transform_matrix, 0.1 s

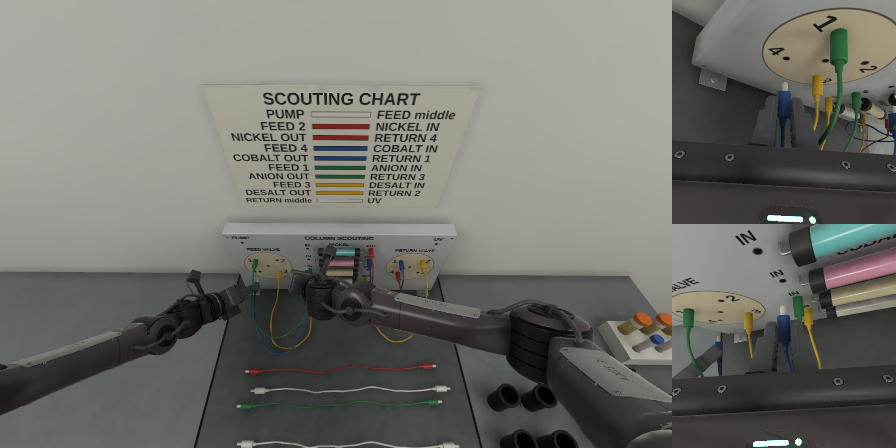R 549 78 180, 67 25 -70, -1 -94 -34, 12. L 551 235 113, 67 -50 -55, -1 -74 67, 12. Base. Head 0 48. Camera 135 2 852, 67 0 -75, 0 -100 0
right matrix: 0.743 -0.007 0.670 0.549 -0.232 -0.941 0.247 0.078 0.628 -0.339 -0.700 0.180; gripper: 0.012
left matrix: 0.740 -0.011 0.672 0.551 0.443 -0.744 -0.500 0.235 0.506 0.668 -0.546 0.113; gripper: 0.012
base: 0.000 0.000 0.000
head: 0.001 0.838

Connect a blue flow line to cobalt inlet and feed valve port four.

right matrix: 0.743 -0.008 0.669 0.555 -0.232 -0.941 0.246 0.076 0.627 -0.339 -0.701 0.179; gripper: 0.000
left matrix: 0.745 -0.004 0.667 0.557 0.444 -0.743 -0.501 0.235 0.498 0.669 -0.552 0.112; gripper: 0.000
head: 0.003 0.837
